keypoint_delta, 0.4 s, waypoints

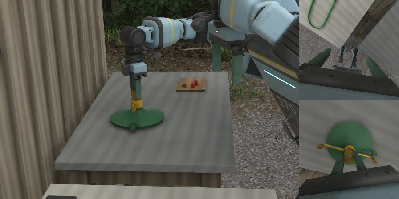R -74 592 1697, 1 100 0, 41 0 -91, 31. L 175 370 1192, 0 100 0, -27 0 96, 110. Base. Camera 693, -1 34 94, 100 4 0

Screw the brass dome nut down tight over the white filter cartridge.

R500500500527500473474500527 L500500500 B500500500
